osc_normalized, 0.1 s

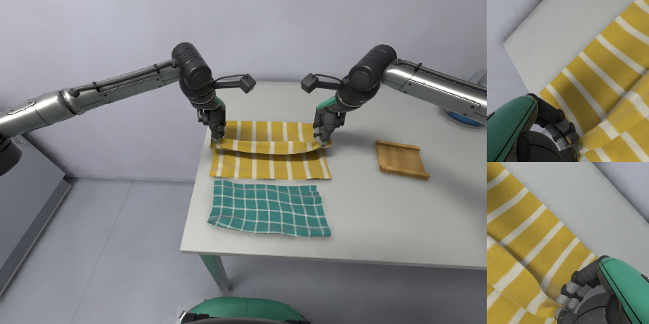R 529 -181 77, -32 -4 -95, 94 10 -32, 0, tips 17 41 123, 23 56 125, 6 56 124, -10 43 56, -22 42 51. L 528 101 75, -32 4 -95, -94 10 32, 0, tips 17 -42 122, 23 -56 125, 6 -54 124, -10 -43 56, -22 -42 51. Base. Head 3 46. Camera 125 4 490, 62 4 -79, 5 -100 -1

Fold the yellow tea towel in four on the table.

[-0.013, 0.003, -0.027, -0.006, 0.019, -0.001, 1.00, 0.000, 0.000, 0.000, 0.000, 0.000, 0.000, 0.000, 0.000, 0.000, 0.000, 0.000, 0.000, 0.000, 0.000, 0.000, -0.016, 0.001, -0.028, 0.002, 0.019, 0.001, 1.00, 0.000, 0.000, 0.000, 0.000, 0.000, 0.000, 0.000, 0.000, 0.000, 0.000, 0.000, 0.000, 0.000, 0.000, 0.000, 0.000, 0.000, 0.000, 0.000, 0.000]
